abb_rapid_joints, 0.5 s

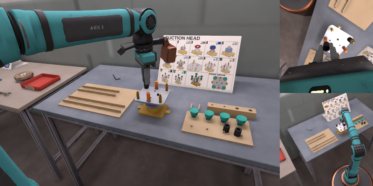R joints 10 -8 103 -1 85 26, 565 -94 1010, 0 -1 -100, 59 80 -1, 21. Camera 60 -453 1315, 68 53 -51, 58 -81 -8
MoveAbsJ [10.3,-8.2,102.9,-0.5,84.9,26.1], vmax, fine, tool0;
g_MoveTo 20.8;

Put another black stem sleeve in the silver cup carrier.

MoveAbsJ [5.5,-9.5,106.4,0.0,82.9,30.9], vmax, fine, tool0;
g_MoveTo 0.0;
